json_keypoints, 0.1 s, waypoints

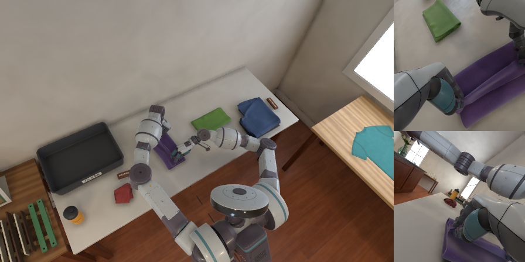R 675 11 45, 3 57 -82, 4 82 57, 0, tips 22 45 154, 34 62 155, 5 63 154. L 890 16 45, -2 50 -86, -3 86 50, 0, tips 18 -41 153, 26 -61 154, 7 -60 153. Base. Camera 50 409 1546, 41 -36 -84, -56 -83 8
{"right": {"points": [671.9, -56.9, 143.2, 674.8, 3.3, 39.0, 675.5, 19.7, 50.4], "thumb": [21.9, 45.1, 153.6], "index": [33.6, 62.4, 155.0], "middle": [5.3, 62.7, 154.4]}, "left": {"points": [892.3, -44.7, 148.6, 890.0, 24.2, 49.9, 890.5, 6.9, 39.8], "thumb": [18.3, -41.3, 152.6], "index": [25.9, -61.4, 154.1], "middle": [6.6, -60.1, 152.6]}, "base": [0.0, 0.0, 0.000]}

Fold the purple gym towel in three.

{"right": {"points": [671.5, -59.0, 142.0, 673.8, -0.3, 36.8, 674.6, 16.3, 48.0], "thumb": [22.9, 58.1, 147.6], "index": [29.6, 57.9, 151.5], "middle": [5.8, 66.7, 152.9]}, "left": {"points": [892.8, -40.0, 150.6, 890.8, 27.5, 50.9, 891.3, 10.0, 41.1], "thumb": [22.8, -52.8, 149.1], "index": [28.9, -57.9, 152.1], "middle": [6.1, -66.1, 153.1]}, "base": [0.1, -0.3, 0.000]}
